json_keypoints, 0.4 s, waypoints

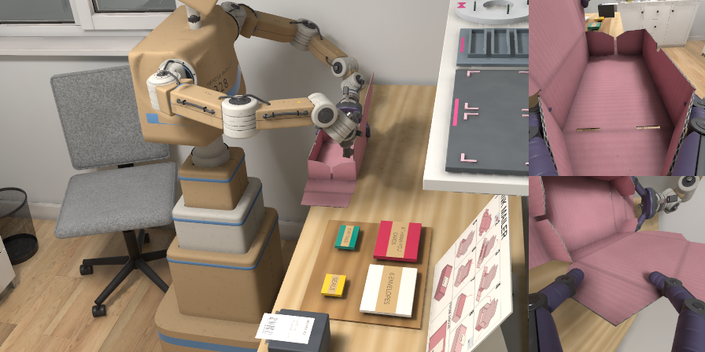R 518 -126 163, 2 82 -57, 18 56 81, 75, tips 0 -46 146, 0 45 147. L 438 97 43, 1 -96 -29, -100 -1 0, 126, tips 0 81 142, 0 -80 142. Base. Camera 846 -1853 1140, -29 80 -53, 96 27 -11
{"right": {"points": [516.5, -224.2, 232.2, 509.9, -152.7, 125.2, 526.6, -99.4, 201.5], "thumb": [0.0, -46.3, 146.3], "index": [0.0, 44.9, 146.9]}, "left": {"points": [437.2, 211.9, 78.4, 365.3, 96.4, 43.5, 511.4, 98.0, 42.9], "thumb": [0.0, 81.0, 142.0], "index": [0.0, -80.0, 142.4]}, "base": [0.0, 0.0, 0.000]}

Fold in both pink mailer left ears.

{"right": {"points": [527.9, -220.3, 232.9, 536.2, -149.6, 125.2, 525.3, -94.9, 202.4], "thumb": [0.0, -45.6, 146.2], "index": [0.0, 45.7, 146.0]}, "left": {"points": [437.4, 212.2, 77.5, 365.1, 96.9, 42.8, 511.0, 97.8, 42.4], "thumb": [0.0, 73.7, 145.0], "index": [0.0, -66.9, 147.4]}, "base": [0.1, 0.0, 0.000]}
